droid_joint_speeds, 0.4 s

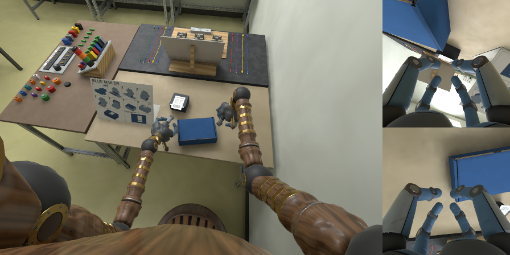R joints -12 23 5 69 6 -87 -43, 721 -96 156, 6 15 -99, 62 77 16, 34, tips 0 -28 177, 25 0 176, 0 26 176, -25 0 176. L joints -7 -12 9 90 27 -21 -49, 665 242 142, 85 -11 -52, -44 40 -81, 43, tips 0 31 179, 31 0 179, 0 -31 179, -31 0 179. Torso joints 664. Base. Camera 102 11 1111, 49 8 -87, 16 -99 0

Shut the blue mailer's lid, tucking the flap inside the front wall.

[0.02, 0.01, 0.01, -0.02, 0.01, 0.01, -0.04, 0.78, 0.000, -0.008, 0.004, 0.017, 0.000, 0.009, 0.000, 0.012, 0.006, -0.016, 0.000, 0.009, -0.27, 0.30, 0.29, -0.40, 0.29, 0.19, -1.02, 0.78, 0.000, 0.000, 0.000, 0.000, 0.000, 0.000, 0.000, 0.000, 0.000, 0.000, 0.000, 0.000, 0.000, 0.000, 0.000, 0.000]
